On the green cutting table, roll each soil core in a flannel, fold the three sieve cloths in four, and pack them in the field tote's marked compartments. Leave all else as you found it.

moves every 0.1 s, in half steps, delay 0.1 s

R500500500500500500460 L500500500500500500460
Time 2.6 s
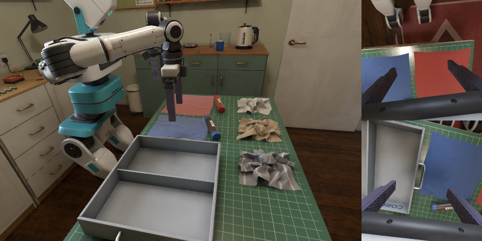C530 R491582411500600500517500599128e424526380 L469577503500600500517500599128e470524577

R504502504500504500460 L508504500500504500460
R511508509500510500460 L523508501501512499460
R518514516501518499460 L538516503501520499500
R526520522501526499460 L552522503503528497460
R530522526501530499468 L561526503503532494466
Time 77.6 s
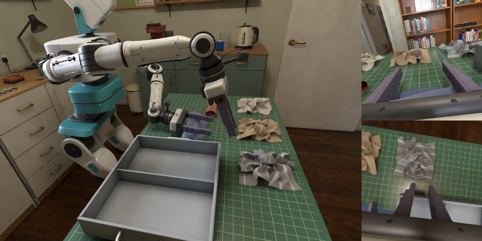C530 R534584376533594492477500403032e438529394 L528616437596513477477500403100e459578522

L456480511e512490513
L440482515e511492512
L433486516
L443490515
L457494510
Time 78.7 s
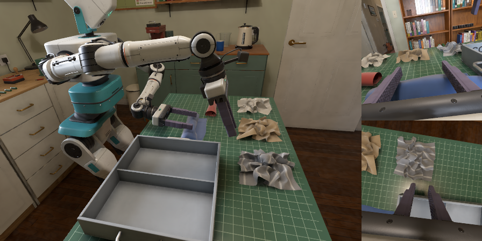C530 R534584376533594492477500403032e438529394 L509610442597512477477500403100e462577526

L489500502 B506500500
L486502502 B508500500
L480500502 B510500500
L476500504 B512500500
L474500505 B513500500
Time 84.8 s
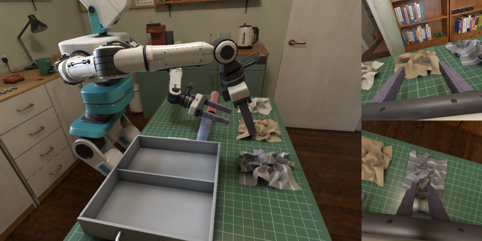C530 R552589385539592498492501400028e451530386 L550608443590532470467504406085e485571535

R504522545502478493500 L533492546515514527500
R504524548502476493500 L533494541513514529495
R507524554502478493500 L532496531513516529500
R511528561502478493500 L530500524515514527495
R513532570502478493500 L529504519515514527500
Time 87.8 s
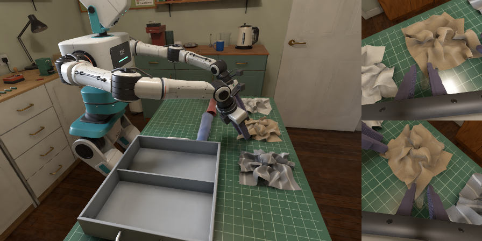C530 R561621423547585523543500410028e457548390 L573621463547583471448500414027e489557536

R500516497 L501514501500496500500
R500508500 L500508500
L500504500
R500502500
hold
hold
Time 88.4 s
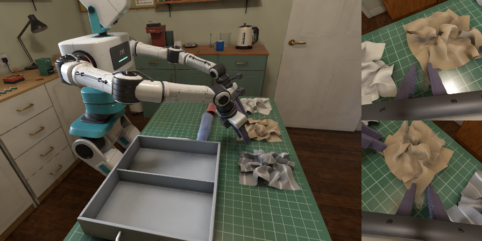C530 R561624422548585523542500409028e457551391 L573624463549583472450500413027e489559536

hold
R497502497 L496504504e503492509
R495502494 L493504510
R490502490 L490504515
R488502487 L487504518
R488504487 L484504521
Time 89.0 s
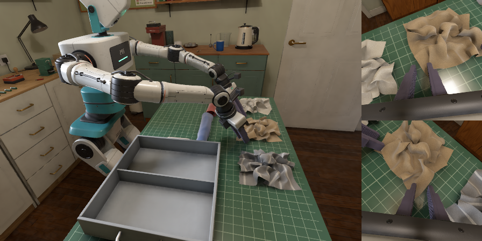C530 R560624421548585523542500409028e456550390 L572624465549583472450500413027e490557540

R486504488 L484504521
R486504485500500500500 L485504522
R486504485 L485504522
R486504485 L484504521
R486504488 L484504521
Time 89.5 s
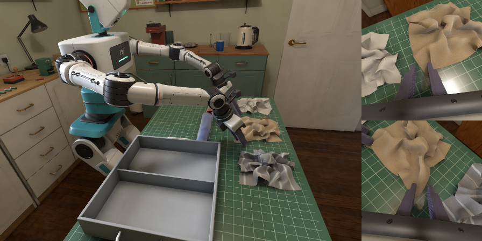C530 R556624418548584523542500409028e452550385 L567624470549583472450500413027e491557549

R485504487 L485504522
R485504487 L487504521
R489504488 L488504517
R493504493 L491504514
R496504496
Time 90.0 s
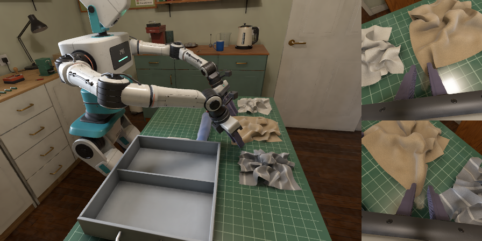C530 R553624414548584523542500409028e449549382 L563624475549583472450500413027e491557557

hold
hold
R497504497 L498504507
R496504498 L495504510
R493504498 L494502514
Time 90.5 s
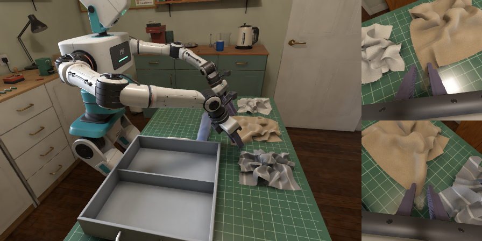C530 R552624414548585523542500409028e449549381 L563624476549583472450500413027e491556558

R492504500 L494502517
R492504500 L492502518
R492504500 L494502517
L495502513
R496504501 L495502510
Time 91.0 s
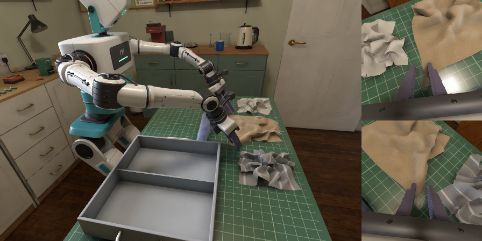C530 R550624414548585523542500409028e447549380 L561624480549583472450500413027e491556563

R497504500
hold
hold
R499500501 L501498501
R499494501 L500494500
R501490504500506500500 L500490494
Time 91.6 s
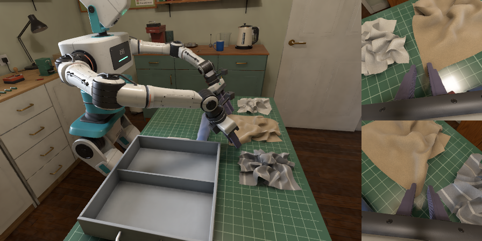C530 R549624414548585523542500409028e447548379 L560624481548583472450500413027e491556564

R504486510500512497500 L499488487
R504490516500520497500 L498492480
R504496519500528497500 L497498473
R507500519502528496500 L496502476
R504504516502522496500 L498506480
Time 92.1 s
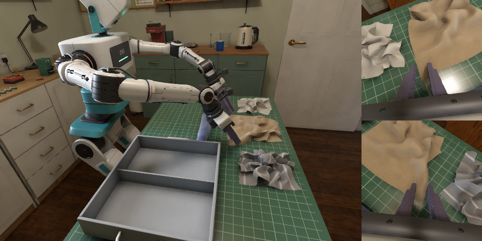C530 R550622417553584514526500403028e448545380 L560622476548583472450500413027e491555561

R501508510501512499500 L500508489
R500512503 L499508496
R500512500 L499508499
R500508500 L500506500
hold
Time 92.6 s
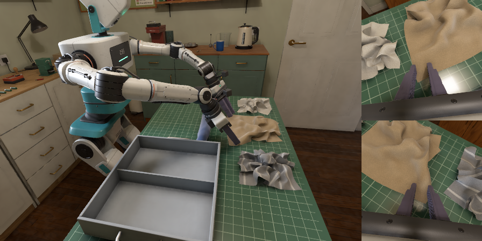C530 R551624419555583510518500402028e449545381 L559624474549583472450500413027e491556558

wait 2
R500504503500500500497 L500504497500500500497
R500504506 L497504494500500500496
R498504507 L496502493500500500508
R498504507500500503508 L497502494500500500497
R498504507 L497504494
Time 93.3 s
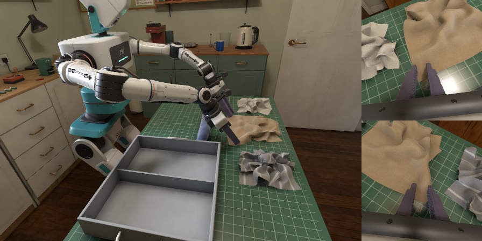C530 R551624419556583510518500402028e449545381 L559624474549583472450500413023e491557558

R500504508500500500497 L497504494
R498504510e504494504 L497502494501500501496
L497502494501500501497
R498504507
R498504504501500501497 L496502496499502501497
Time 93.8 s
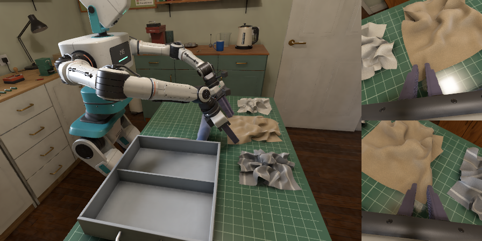C530 R550624421556583510518500402022e450544382 L558624472549583473451501413017e492557557

R498504504
R499504501501500501497 L500502497500500500497
L500502497
R499504501499500501497 L499502499500500500497
Le501494499
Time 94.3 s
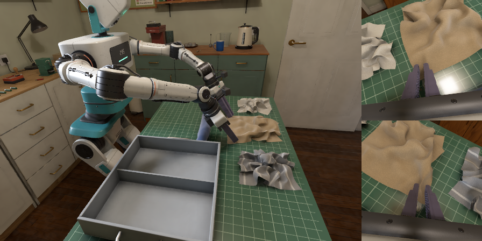C530 R550624422555583510518501402016e450544382 L558624472548583472450500413011e492557556

R499504501500500500497 L500504500500500500497
hold
R500504500501500501497
hold
R500504500499500501497
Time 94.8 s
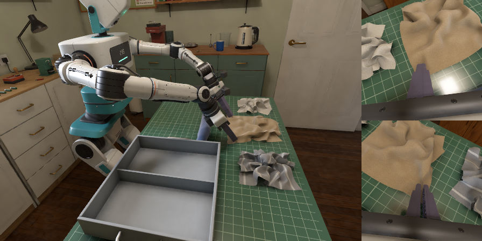C530 R550624422556583510517500402006e450544382 L558624472549583472450500413000e492556557

hold
hold
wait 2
L500498500
L501494499
L504490499501498504500
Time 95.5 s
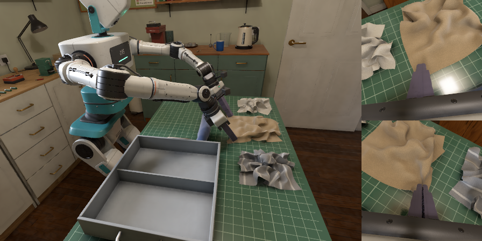C530 R550624422555583510517500402002e450543383 L558624471548583472450500413000e492556557

L503488497504498507500
hold
hold
L501500501
hold
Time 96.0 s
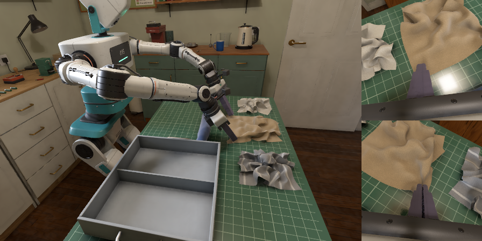C530 R550624422555583510517500402002e450543383 L558622471546585474451500413000e492554554

L501500499501498501536
L503500497505496511500
L507498496511494520500
L507498496513492526500
L503498494513492526500
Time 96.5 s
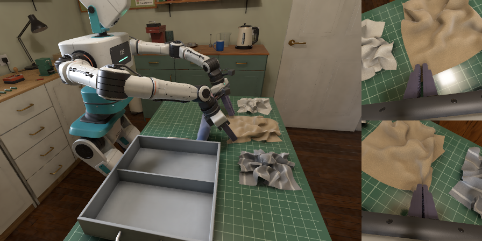C530 R550624422555583509517500402002e450543383 L559622471540589479453500412006e492553548

L503500494511494520500
L503500497507496513500
hold
L501500501503498500500
hold
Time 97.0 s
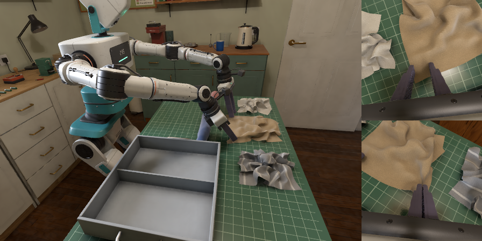C530 R550624422555583510517500402002e450543383 L559621470525596488458500409036e488552529

hold
hold
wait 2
L503500500
hold
hold
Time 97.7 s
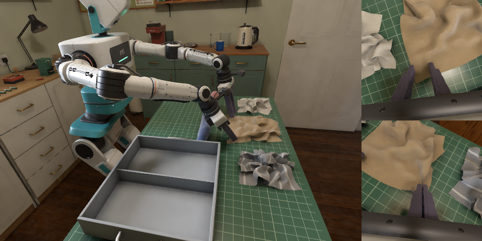C530 R550624422555583510517500402002e450543383 L560621470525596489458500409036e487552528

hold
L499504499
L499508499
L497510500
L496512501
L496512501
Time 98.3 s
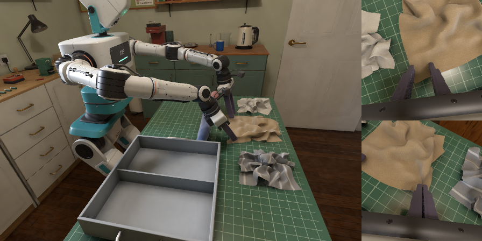C530 R550624422555583510517500402002e450543383 L559623470525596489458500409036e487553528

L496512501
L497510500
L497508500
hold
hold
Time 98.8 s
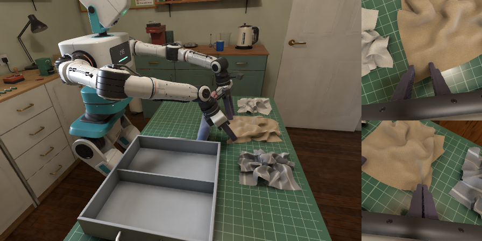C530 R550624422555583510517500402002e450543383 L558625470526596489458500409036e488554530

L497504497500500503497
L496504493
hold
L496504496500500500508
L497504497500500500497
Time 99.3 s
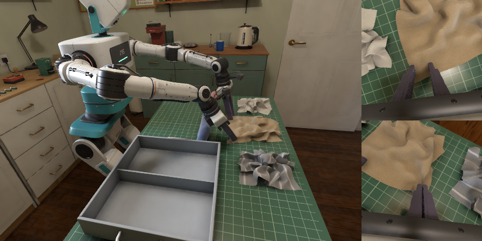C530 R550624422555583510517500402002e450543383 L558625469525596489458500409033e487554529

hold
hold
L499504496500500500496
hold
L497504497499500501497
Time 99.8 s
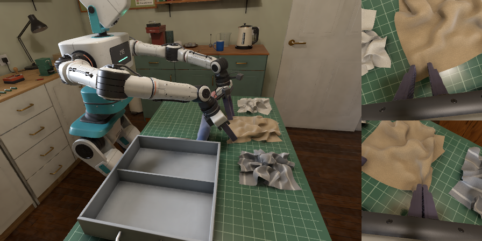C530 R550624422555583510517500402002e450543383 L558625469525596489458501409029e487554529

hold
L499504499500500500497
L499504496
L499504496500500500497
hold
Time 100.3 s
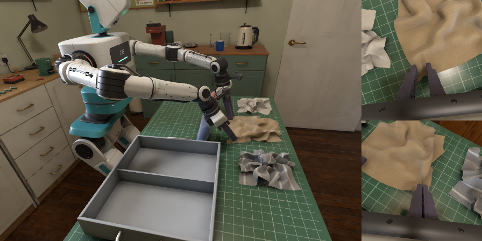C530 R550624422555583510517500402002e450543383 L557625468526596489458500409020e487554529

L499504499499500501497
hold
L499504499501502501497
hold
L499504499500500500497
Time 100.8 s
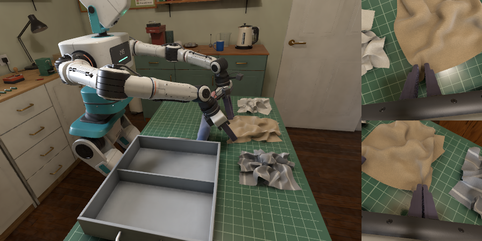C530 R550624422555583510517500402002e450543383 L557625468525596488458500409015e487554528

L497504497
L499504499499500501497
hold
L499504499500500500497
hold
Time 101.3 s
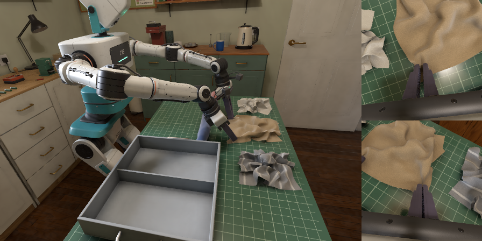C530 R550624422555583510517500402002e450543383 L557625468525596488458500409002e487554529

hold
hold
R499486501501502504500 L500486503497500497497
R496464504500504508500 L498462504495500491500
R496436504498508510500 L498434507493500484500e522460564
R491420505498510513500 L494418508491500481504e519454570
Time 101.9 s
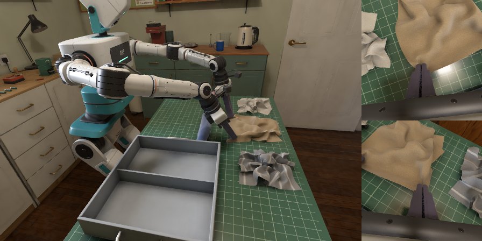C530 R550620423553585509516501401002e450542383 L557621468529595486458500409002e489552535

R488414508498508513500e504466510 L491412511492500483500e511456564
R487414512498506507500e498454510 L491412514493500487500
R483418514e490450504 L485416517496500493500
R483410516499502499500 L482412519499500496500
R480416516500502497500 L480416519500500497500
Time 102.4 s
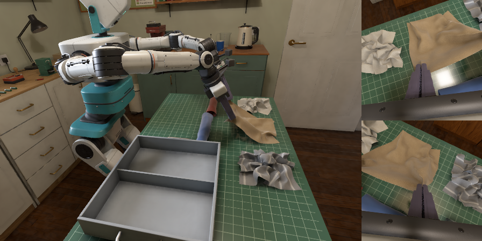C530 R547600425547588505510500400002e450529385 L555600470542589480458500409002e492540552

R481416518502500496500 L480416519500500497500
R478418521 L478418521500500497500
R474418522499500499500 L475418523499500499500
R470420523499500499500 L471420525
R465424524 L465424524
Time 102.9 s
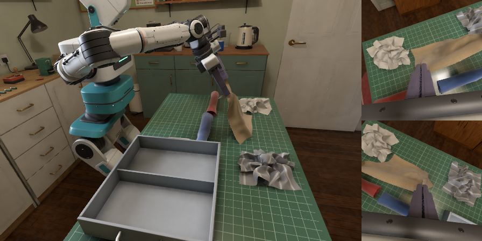C530 R540573431549587505509500400002e445519384 L548573477545587479458500409002e490529559

R464424526e483460508 L464426526e485456522
R464426526e483458511 L462426527
R460428527 L458428528
R452434528 L454434530
R438452531500500506500 L441452531504500504500
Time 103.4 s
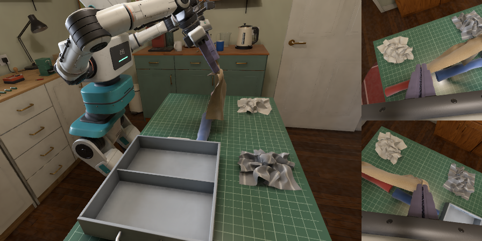C530 R530552438550586505509500400002e441509386 L538552484545587478458499409002e486518566

R427472533500500511500 L427472533505500509500
R421488533498500513500 L418488536505500511500
R417498534498500513500 L415498536507500513500
R414502534500500514500e481480504 L415502536508500514500e487486524
R414504534500500514500 L414504534508500514500e487486524
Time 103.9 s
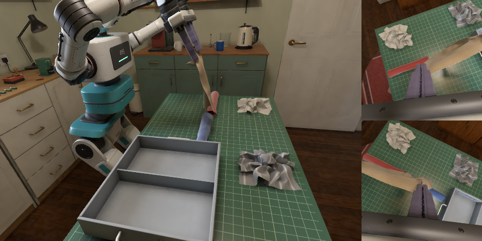C530 R509545447543590504509500400002e436503387 L518545493539590481458500409002e483514574

R414510531498500516500 L414510531507500513500e489492521
R414518529498500516500 L416518530507500513500e484486524
R416530524500500514500 L417528526507500513500e481480523
R420534520501500513500 L419534522507500513500e487488518
R436530516500500511500 L434532515505500511500e495498510
